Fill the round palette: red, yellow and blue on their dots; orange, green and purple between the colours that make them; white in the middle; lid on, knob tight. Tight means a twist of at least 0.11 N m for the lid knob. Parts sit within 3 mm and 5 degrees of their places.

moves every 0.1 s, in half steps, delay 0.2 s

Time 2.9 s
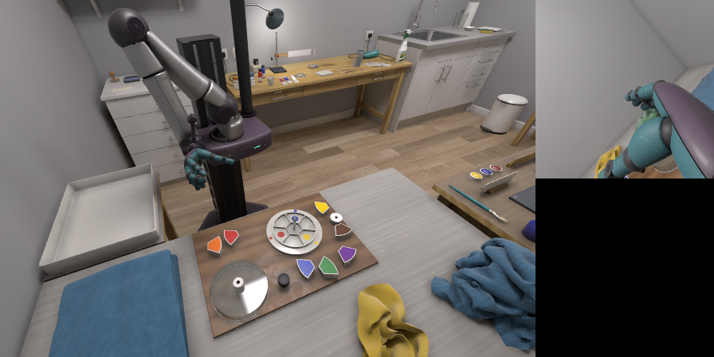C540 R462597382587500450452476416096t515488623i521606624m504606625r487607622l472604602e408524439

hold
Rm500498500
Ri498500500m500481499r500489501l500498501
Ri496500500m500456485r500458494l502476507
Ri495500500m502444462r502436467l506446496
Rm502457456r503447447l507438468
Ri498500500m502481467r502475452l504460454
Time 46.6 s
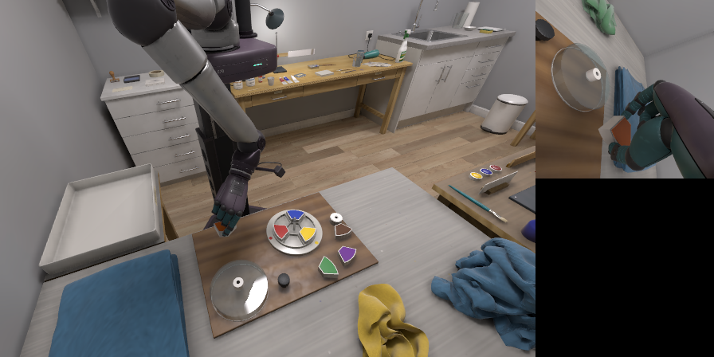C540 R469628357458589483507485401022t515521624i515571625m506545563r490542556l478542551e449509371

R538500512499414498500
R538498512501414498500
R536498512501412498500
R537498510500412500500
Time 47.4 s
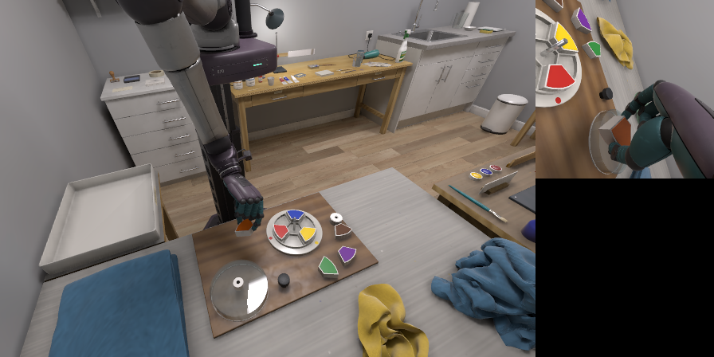C540 R483628359491589455585483449022t515521624i515571625m506545563r490542556l478542551e454502371

R534498505501412502500
R534498503501412502500
R536498503501412504500
R537500501501412504500
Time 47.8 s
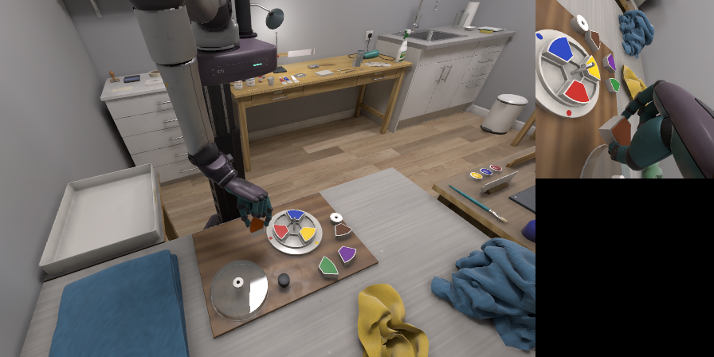C540 R489628360512589456599484494022t515521624i515571625m506545563r490542556l478542551e456499371

R539500502500414506500
R539500502498414506500
R538500504496414507500
R541498503496414507500
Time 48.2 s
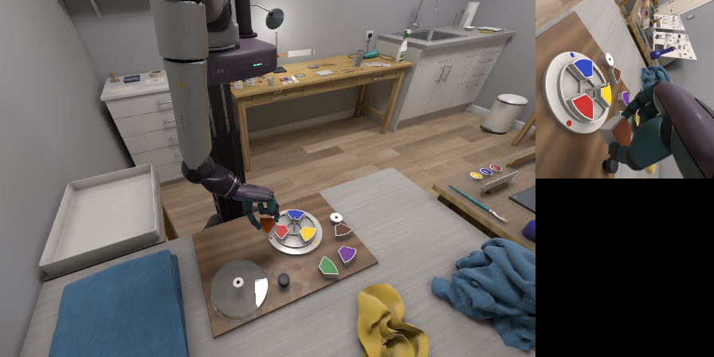C540 R496628360529590466591486540022t515521624i515571625m506545563r490542556l478542551e465498372

R541498503494414509500
R543500503492414508500
R545504502490414508500
R547510502488416507500
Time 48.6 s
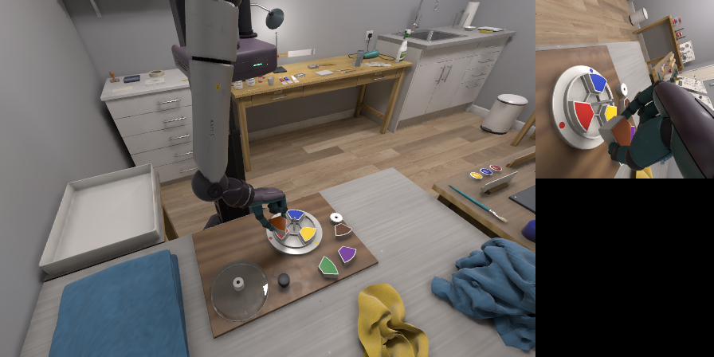C540 R503628361538590479562491578022t515521624i515571625m506545563r490542556l478542551e479500373

R541520503490430506500
R532530502491450504500
R520528503495470503500
hold
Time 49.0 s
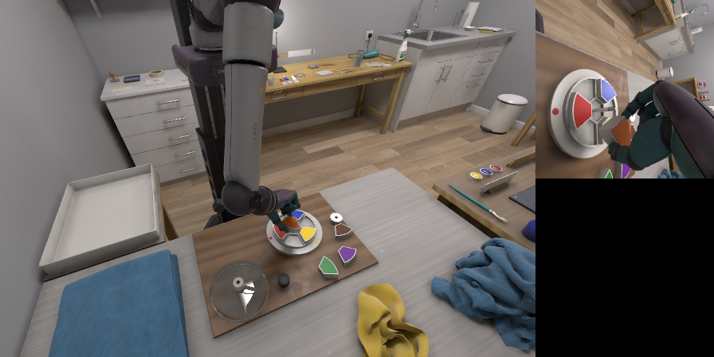C540 R511631362541591492524498597022t515521624i515571625m506545563r490542556l478542551e492504377

hold
hold
hold
R498508501499502496500
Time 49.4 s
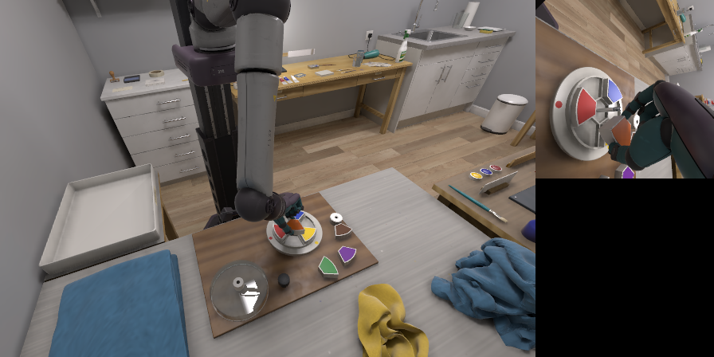C540 R512634362541591494514500599022t515521624i515571625m506545563r490542556l478542551e496508378

R498518501498502491500
R498532501498502491500e476534488
R498544499
R498548499
R498546501
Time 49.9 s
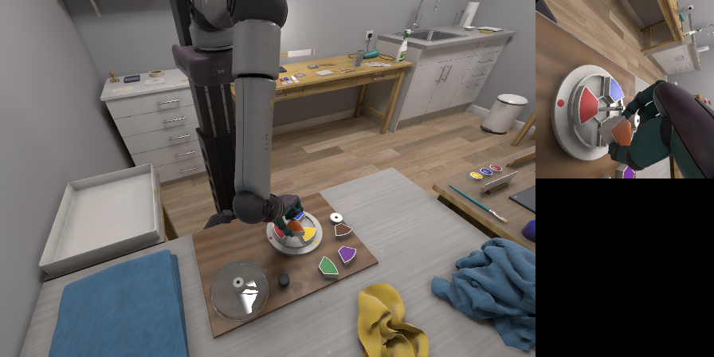C540 R513636362544590493515500599022t515521624i515571625m506545563r490542556l478542551e494510377

R499538502
R499530502
R499524502
R498518501
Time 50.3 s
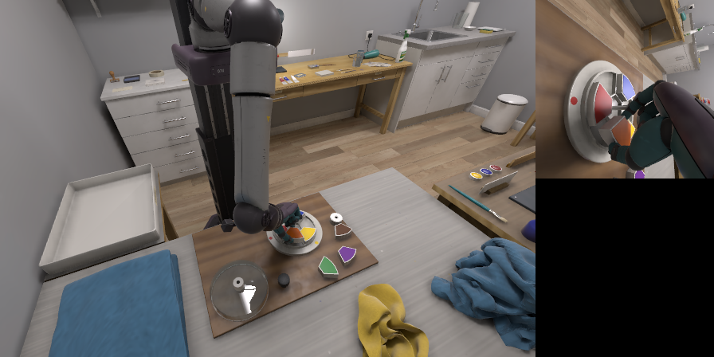C540 R513643362545589493515500599022t515521624i515571625m506545563r490542556l478542551e493517376

R498514501
R498512501
R498508501
R499506502
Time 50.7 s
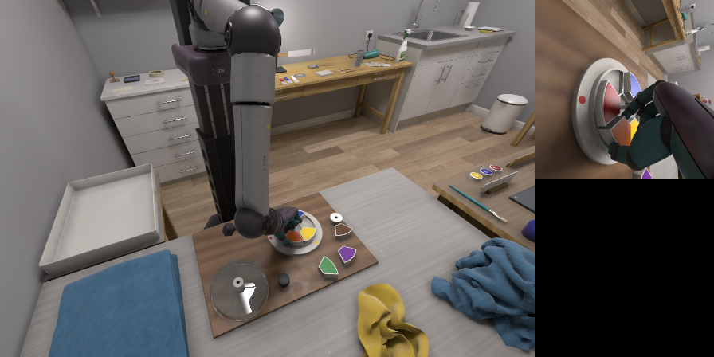C540 R513647362545589493515500599022t515521624i515571625m506545563r490542556l478542551e492521377

hold
hold
hold
hold
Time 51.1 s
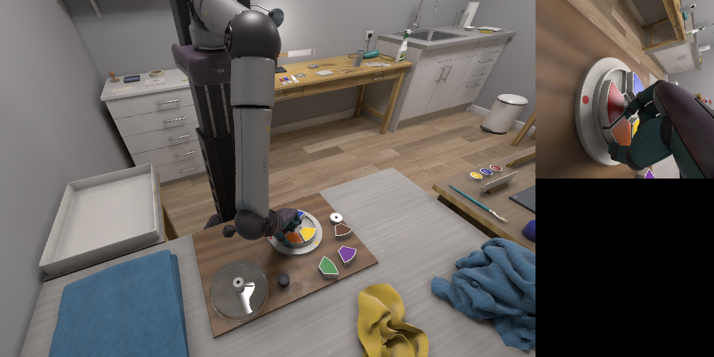C540 R512648362545589493515500599022t515521624i515571625m506545563r490542556l478542551e492522377

Rt501509499i501491499
Rt500501500i500500501
Rt500498500i500502500
R498496499t500496500i500504500
R498482499t500496500i500504499
R498462501t500501500i500499500
R499438502t500495500i500505500m500499505r500498503l500500502
R502422501500504500500t500496500m500500506r500498506l500499503
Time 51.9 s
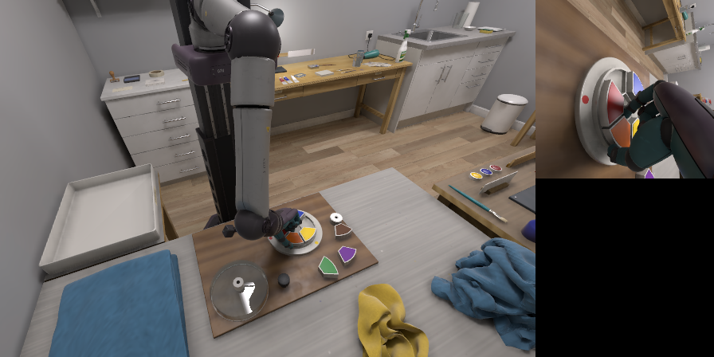C540 R512648362545589493515500599028t515517624i515575626m506545563r490542556l478542551e492522377

R513422491501514502500m500500507l501497504
R527432478503528505500m500500506l501498505
R546452458504546507500i500501500m500499505r500500502l500500503e499458502
R562470444504562507500r500500502l500500503
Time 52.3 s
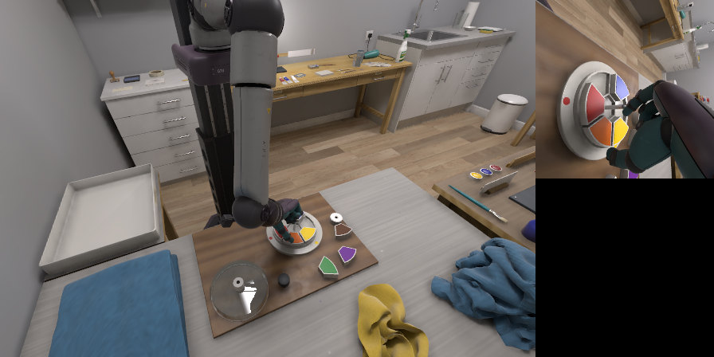C540 R513637361544589492518500598034t515513624i515580626m506544569r490540561l478540554e494511377

R576484433503574505500m500500502
R581496430501578502500r500500502l501499502
R575514435498578499500r500500502
R567534443496574499500l501500501
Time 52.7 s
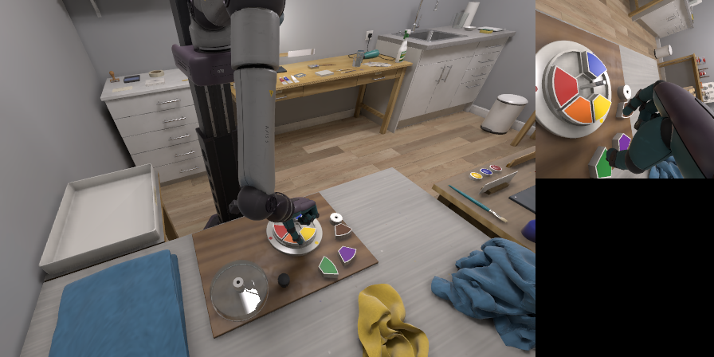C540 R522632353537591482546499589034t515513624i515581626m506543574r490540563l478539558e494506377

R548556459495570497500r500500502
R532570473493562494500
R516568486495546497500
R505556495497530497500
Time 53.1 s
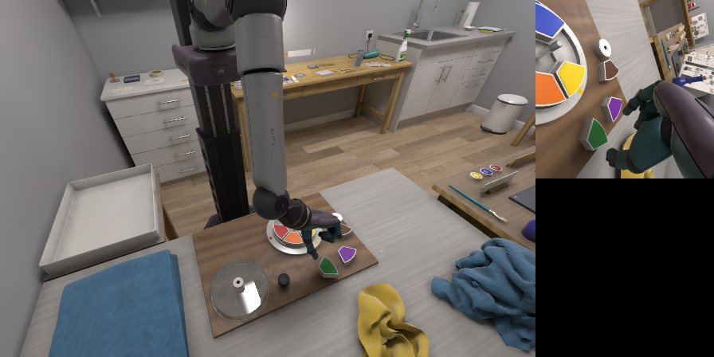C540 R533636343526591468577500563034t515513624i515581626m506544574r490540565l479539559e494508377

R502536499
hold
R498506501498502499500
hold
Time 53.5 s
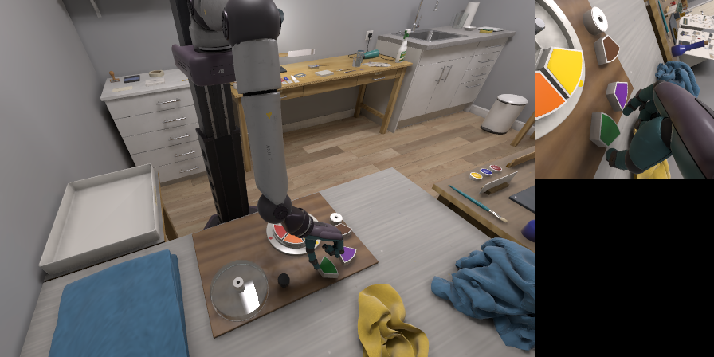C540 R535645341520590461589499546034t515513624i515581626m506544574r490540566l479539559e492516376

hold
hold
hold
hold
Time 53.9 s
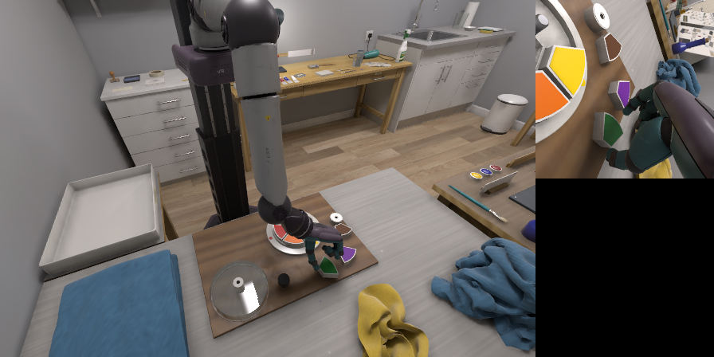C540 R535646341520590460589500545034t515513624i515581626m506544574r490540566l479539559e492516376

R499512502
R499524502t500504500i500496500
R499530504t500505500i500495500r500500499
R499528502
R499518502t500503500i500499500
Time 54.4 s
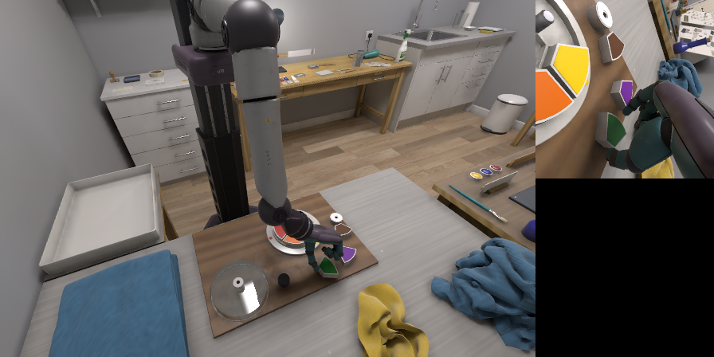C540 R535648341520590461589500545032t515514624i515579626m506544574r490540566l479539559e492518376

Rt500506499i500493499m500500499
Rt500503500i500495500m499500500
R498500501t500504500i500495500
R498498501
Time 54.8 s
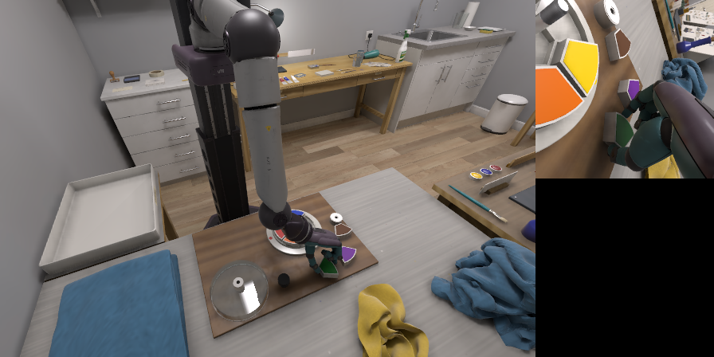C540 R535651341520590461589500545024t515519624i515574625m506544574r490540566l479539559e492522376

R498492501t501509498i501491498m500500498r500501498l500500498
R498474501t501515497i502484496m501500497r500500497
R498450501t501516497i502483496m501500497l501500497e495452495
R498420506t501517496i502483496m500500497r500500497
R496402514500502500500m500500497r500500497l501501497
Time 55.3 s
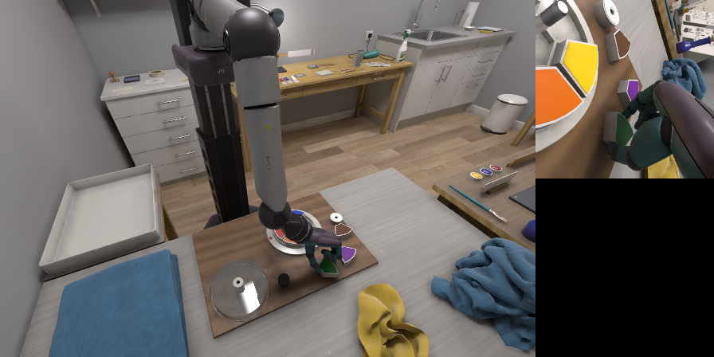C540 R535651341520590461589500545022t515521624i515572625m506544572r490540564l479539558e492521376

R494400531500504500500m500500497
R489414551m500500497r500500497l500500498
R481440578502506501500m500500497l500500498
R476464599502506501500
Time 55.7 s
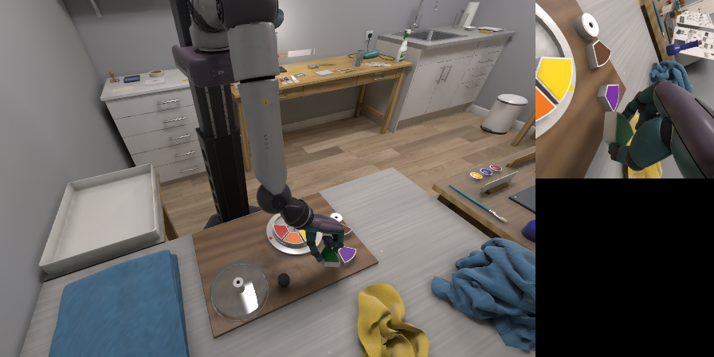C540 R535637342520589460590500544022t515521624i516572625m506544568r490540561l479540555e491507376

R472482621500508500500m500500497r500501498l500501498
R469492634500508500500
R468500630500508500500
R472506615m500501498r500501499l500501499
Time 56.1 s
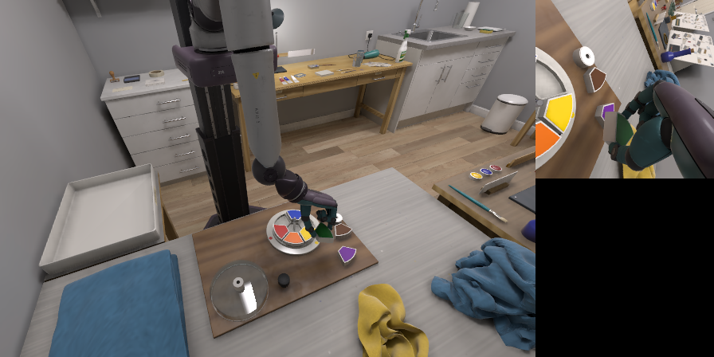C540 R531630356518590460591500541022t515521624i516572625m506544565r490540559l479540553e489496377

R477518585499504502500
R485526558
R491522533r500501499
hold
